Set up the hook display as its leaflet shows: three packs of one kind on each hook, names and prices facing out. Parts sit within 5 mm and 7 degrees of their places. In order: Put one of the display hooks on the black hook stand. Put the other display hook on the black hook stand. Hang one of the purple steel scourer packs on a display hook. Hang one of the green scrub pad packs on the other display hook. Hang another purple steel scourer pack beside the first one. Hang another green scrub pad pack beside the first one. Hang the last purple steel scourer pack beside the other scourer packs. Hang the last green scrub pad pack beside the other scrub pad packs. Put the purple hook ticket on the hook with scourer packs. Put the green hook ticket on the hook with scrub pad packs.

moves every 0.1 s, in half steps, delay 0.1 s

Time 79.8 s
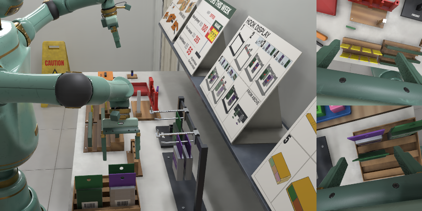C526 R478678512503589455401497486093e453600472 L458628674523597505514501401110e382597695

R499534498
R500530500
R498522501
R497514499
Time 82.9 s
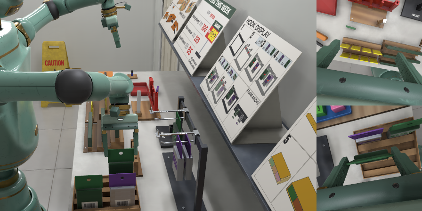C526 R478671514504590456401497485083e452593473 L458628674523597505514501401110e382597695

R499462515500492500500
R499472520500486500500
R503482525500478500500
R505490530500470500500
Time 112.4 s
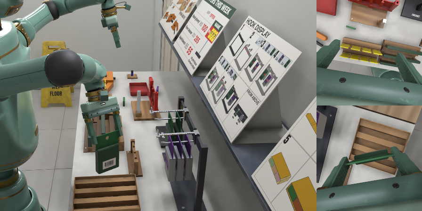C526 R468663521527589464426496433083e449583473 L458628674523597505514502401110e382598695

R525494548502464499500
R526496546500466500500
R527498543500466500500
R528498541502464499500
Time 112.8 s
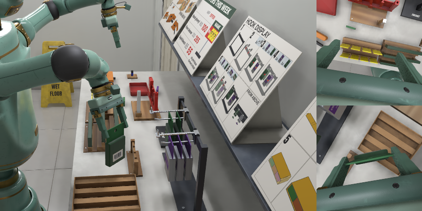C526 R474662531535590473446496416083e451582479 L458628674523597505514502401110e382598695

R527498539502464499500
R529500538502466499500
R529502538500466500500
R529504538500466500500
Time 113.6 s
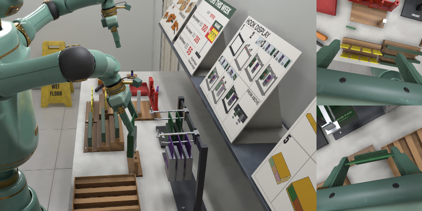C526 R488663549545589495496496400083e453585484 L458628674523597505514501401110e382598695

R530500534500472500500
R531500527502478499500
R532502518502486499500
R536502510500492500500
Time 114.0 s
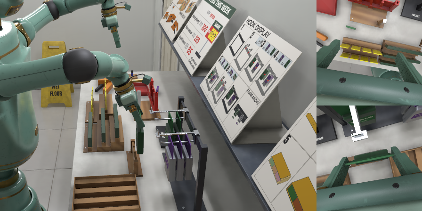C526 R495663555544590503513497401083e454588486 L458628674523597505514501401110e382598695

R537498507
R534498504
R525498503
R516498503
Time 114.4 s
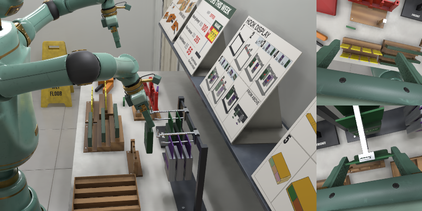C526 R502663556544590503514496401083e455589489 L458628674523597505514501401110e382598695

R507498502
hold
hold
R502500499
R506498500
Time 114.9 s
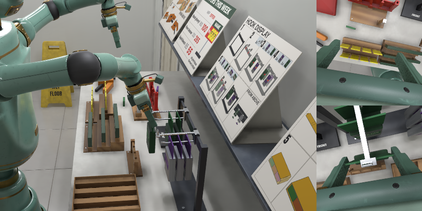C526 R503663556544590503514496401083e456590489 L458628674523597505514501401110e382598695

R509498501502500499500
R511498500
R511498500
R511500502
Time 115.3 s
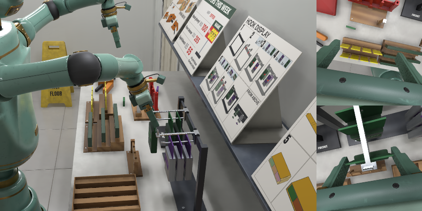C526 R506663556545589504514497401083e456590490 L458628674523597505514501401110e382598695

R511502502
R511502502
R511500502
R513500501
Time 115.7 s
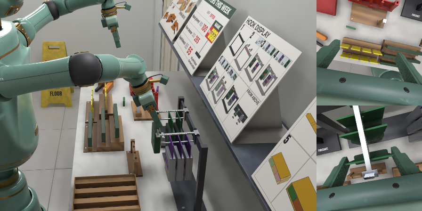C526 R508664557544590504514497401083e456591491 L458628674523597505514501401110e382598695

R515500501
R516498503
R513498501
R511500500
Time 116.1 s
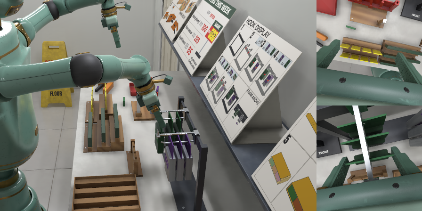C526 R512664557544589504514497401083e457592493 L458628674523597505514501401110e382598695

hold
R503502501
hold
R500502500
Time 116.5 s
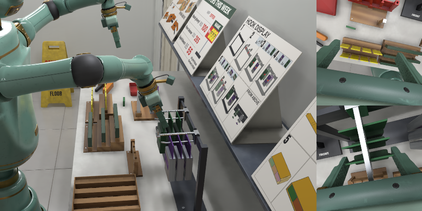C526 R513664558544589504514497401083e457593493 L458628674523597505514501401110e382598695

hold
hold
hold
R498498501500500500514
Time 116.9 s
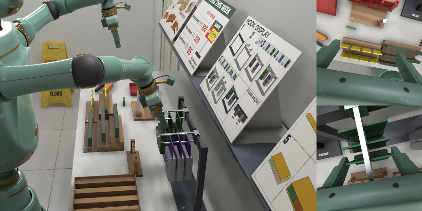C526 R513665558545589504514497401083e457593493 L458628674523597505514501401110e382598695

R498498501500500500510
hold
R499500498
hold
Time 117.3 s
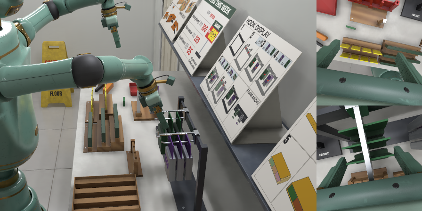C526 R513665558545589504514497401093e457593493 L458628674523597505514501401110e382598695

hold
hold
R496492500
R490484497
R484472497
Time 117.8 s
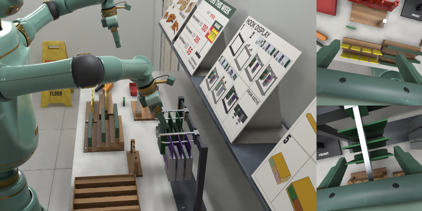C526 R513664557545589504514497401093e457592493 L458628674523597505514501401110e382598695

R480464497
R475456497
R472452493
R468448489
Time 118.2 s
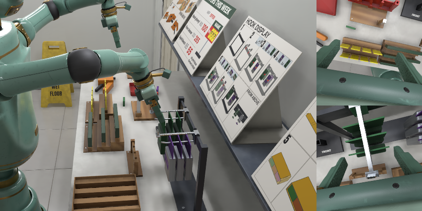C526 R508656557545589504514497401093e454586490 L458628674523597505514501401110e382598695

R466448483501500502517
R465450475
R465454468
R462456463
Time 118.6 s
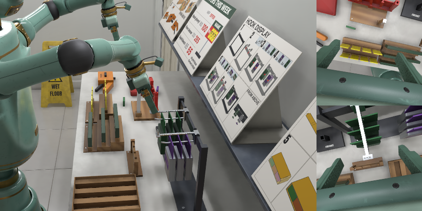C526 R501645552545589504514498401110e450579482 L458628674523597505514501401110e382598695

R460456457
R459458453
R461458453
R459460453
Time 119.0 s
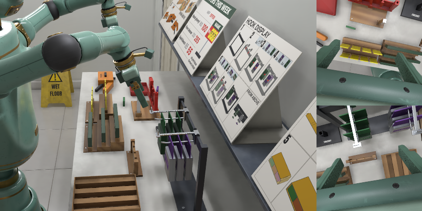C526 R492635543545589505514498401110e443573471 L458628674523597505514501401110e382598695

R459460453498500501500
R459458453
R459458453
R458458452
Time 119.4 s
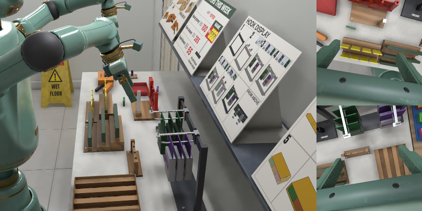C526 R484626533545589504515497401110e435570461 L458628674523597505514501401110e382598695

R458456450
R458456450
R458458450
R458458452
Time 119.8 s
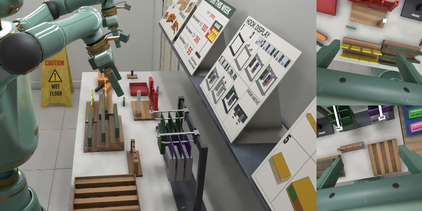C526 R475617523545589504514497401110e425569450 L458628674523597505514501401110e382598695

R461460453
R463464458
R467470463e473512474
R475476473e485512482
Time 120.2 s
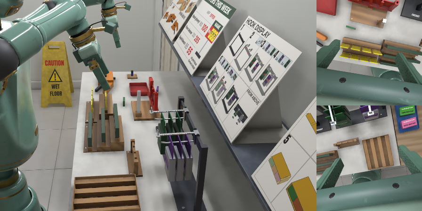C526 R466609513545589504515497401110e416571443 L458628674523597505514501401110e382598695

R485484482e495510491
R493492492
hold
hold
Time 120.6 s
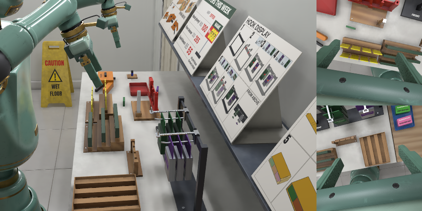C526 R463606510544590504514497401110e415573441 L458628674523597505514501401110e382598695

B500503498
B500510492
B501520483
R500498504 B502530475
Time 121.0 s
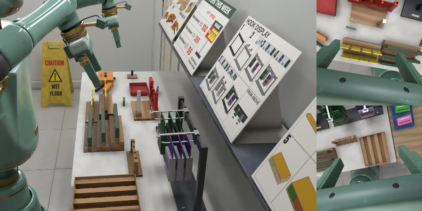C526 R462606510544590503513497401110e412573444 L459627675523597505512502401110e385598699

B502538469
B502544464
B502548460
B502548460
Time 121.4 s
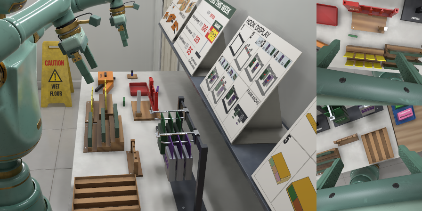C526 R456606518544590499503497400110e398573458 L469628682523597502503502400110e399598714

B502546461
B502542465
B502536471
B501527478
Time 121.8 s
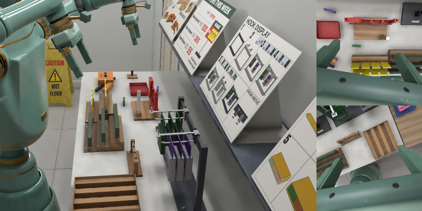C526 R449606527544590494491497400110e386573472 L481628689523597499491501400110e414598727

B501517486
hold
hold
hold
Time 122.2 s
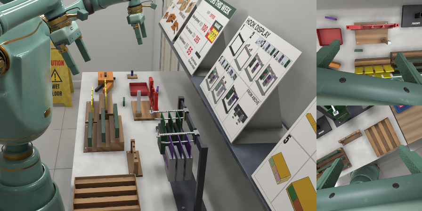C526 R448606530544590492488497401110e384573476 L485628690523597498488501401110e418598730

hold
hold
hold
L499498498
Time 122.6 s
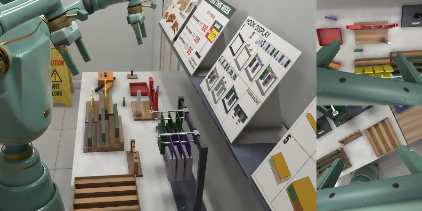C526 R448606530544590492488497401110e384573476 L485628690523597499488501401110e418598730

hold
hold
L501506508499500498462
L503514518
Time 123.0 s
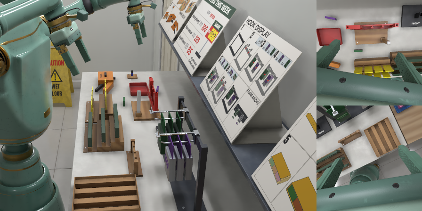C526 R448606530544590492488497401110e384573476 L485628690523597499488501401110e417598730

L503524531500500494500
L505534543499498492500
L507542553498498490500
L509548557498498490500
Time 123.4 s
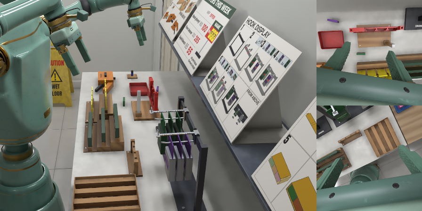C526 R448606529544590492488497401110e384573476 L486634697527596498489501401072e411603734

L509550559500498489500
L509550559500498487500
L509548559500498487500
L510550560500498487500
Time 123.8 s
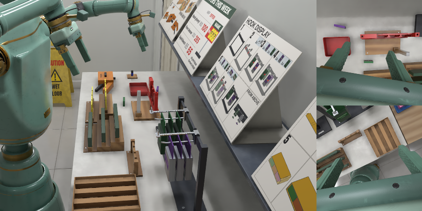C526 R448606529544590492488497401110e384573476 L488646710535594498490501400072e403608737

L509550559500498487500
L509548557498498490500
L507550557498498490500
L507550559500498487500
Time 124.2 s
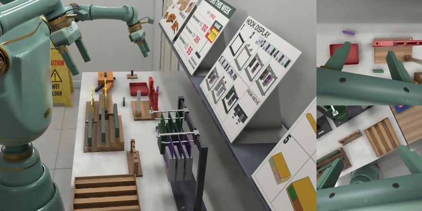C526 R448606530544590492488497401110e384573476 L491657723542591497492501400072e397610739

L507552559500498487500
L510550554500498489500
L512552544498500490500
L516556532499500492500
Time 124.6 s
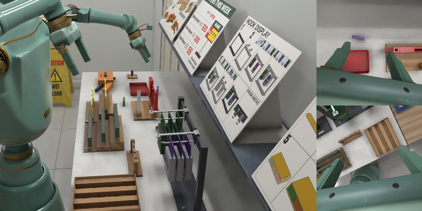C526 R448606530544590492488497401110e384573476 L493669735550587498493502400072e396612739

L514560520500498494500
L514564510
L513566506501500497500
L514566503501500497500
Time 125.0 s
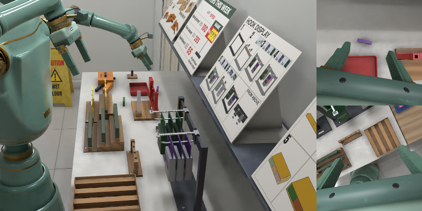C526 R448606530544590492488497401110e384573476 L496682739553585497493501400072e401613738

L513564501499500496500
L513564501e534510487
L511558502
L513546500501498497500
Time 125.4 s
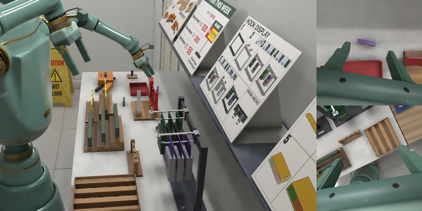C526 R448606530544590492488497401110e384573476 L499697740554584497493501400072e409616735

L506538500
L504524500
L503512501
hold
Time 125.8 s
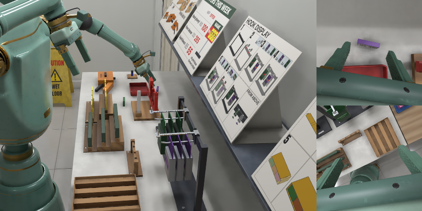C526 R448606530544590492488497401110e384573476 L501704740555583498493502400072e412619733

hold
hold
hold
L503502501
L504506500
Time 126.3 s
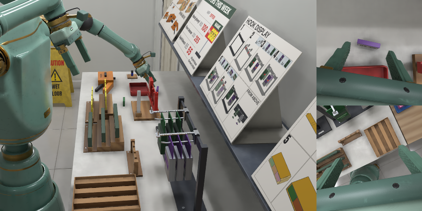C526 R448606530544590492488497401110e384573476 L501704741555583498494502400072e412619733

L508514499
L511520500
L515520501
L516520503
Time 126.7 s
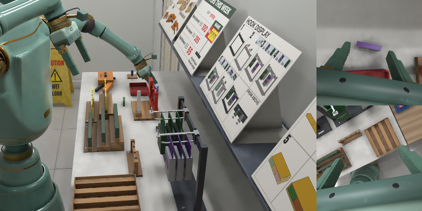C526 R448606530544590492488497401110e384573476 L504708740555583498493502400072e416622731

L515520501
L513520501498500501500
L511516500
L506512500
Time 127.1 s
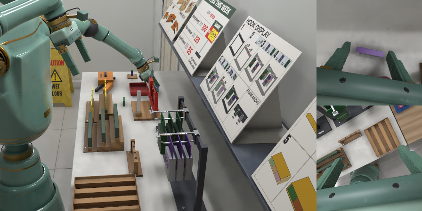C526 R448606530544590492488497401110e384573476 L507713741555584497493501400072e420626728

hold
hold
hold
L500500500
L500500500499500498494
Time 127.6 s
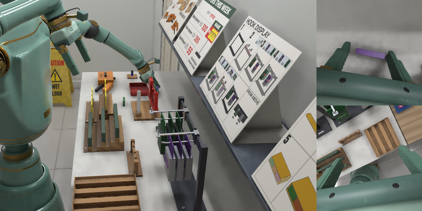C526 R448606530544590492488497401110e384573476 L507713741555584497493501400072e420627727

hold
L497498499500500500494
hold
L500500500500500500494
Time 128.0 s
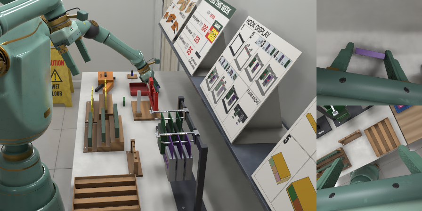C526 R448606530544590492488497401110e384573476 L507713740555583497493501400060e420627728

hold
L500500500500500500494
hold
L500498500500500500494
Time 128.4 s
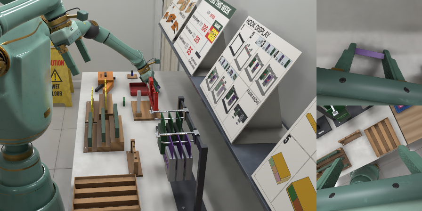C526 R448606530544590492488497401110e384573476 L507713741555583497493501400051e420627728

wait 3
L497494499
L497488499
L498478501
L498468501
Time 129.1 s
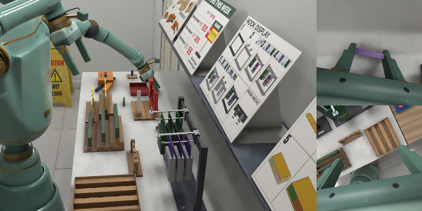C526 R448606530544590492488497401110e384573476 L507712740555583497493501400051e419625729

L496462500e492470512
L493458498
L493454498
L492450495
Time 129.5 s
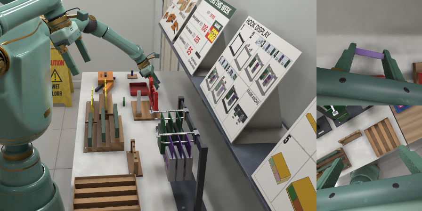C526 R448606530544590492488497401110e384573476 L506703740555583497493501400051e416619731

L489444493
L486436490500498500500
L482432487
L480430486500498500500
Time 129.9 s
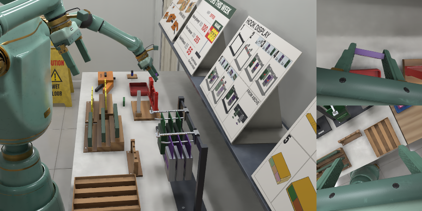C526 R448606530544590492488497401110e384573476 L503691739555583498494501400051e408614735

L479426484
L478424482500498500500
L478426481
L478430476500498500500
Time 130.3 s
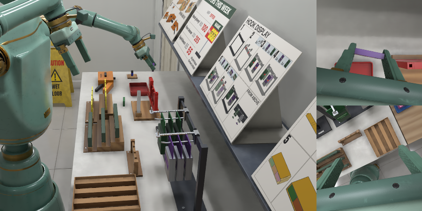C526 R448606530544590492488497401110e384573476 L499675735556583499496501400051e398612738

L480434469498498501500
L482442458498496501500
L484454442500496500500
L485464427500496500500
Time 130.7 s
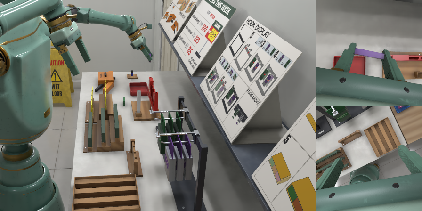C526 R448606530544590492488497401110e384573476 L494661728556583500499501400051e394611739

L486470418499494503500
L486474413498494501500
L487474409500494500500
L487474409500494500500
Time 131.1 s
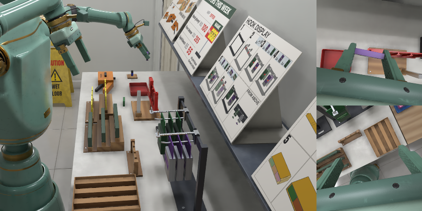C526 R448606530544590492488497401110e384573476 L491655710556583503503501400051e397610739

L489474408500494500500
Re500500500 L491476407500494500500e552480485
L490476405500494500500
L488476406498494501500
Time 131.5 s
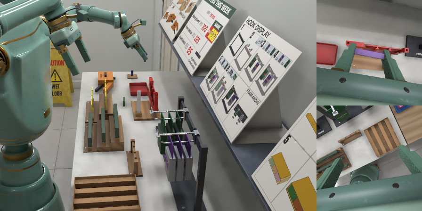C526 R448606530544590492488497401110e384573476 L489649689556583506508501400051e409606735

L486476407498494501500
L489474408500494500500
L491476407500494500500
L491478407500494500500
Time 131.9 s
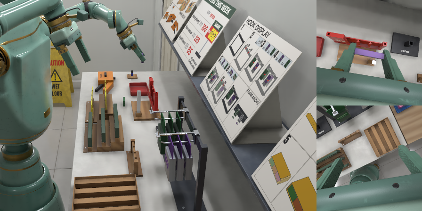C526 R448606530544590492488497401110e384573476 L487644669556583508513501401051e424600726

L490478410500494500500e567456439
L490478416499494498500e556450438
L491480424
L492480433498496501500
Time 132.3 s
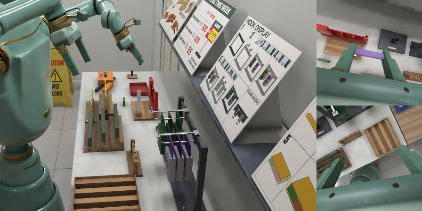C526 R448606529544590492488497401110e384573476 L485639650556582511518501402051e437590712

L492486450
L494490466500498500500
L496496484
L499498496
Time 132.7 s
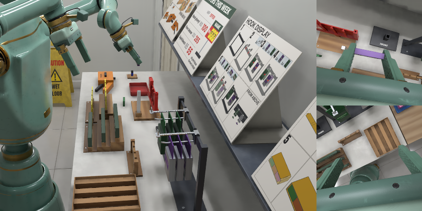C526 R448606529544590492488497401110e384573476 L483637640555582512520501402051e441586705

hold
hold
hold
B502493499
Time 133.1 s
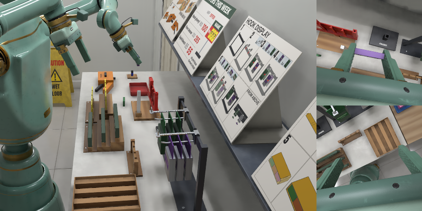C526 R448606529544590492488497401110e384573476 L483637640555582512520501402051e441586705

B506481497
B510468496
B513456495
B515448494
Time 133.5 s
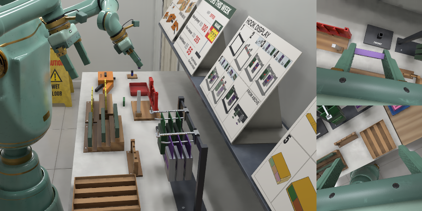C526 R449606516544590491487497401110e384573462 L486637625556582511518501402051e445586690

B516444493
B517442492
B516445493
B515450494
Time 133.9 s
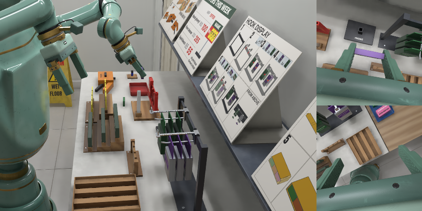C526 R451606488543590491485497401110e385573436 L490637597556582510516501401051e451586663

B512460495
B509471496
B505484498
hold
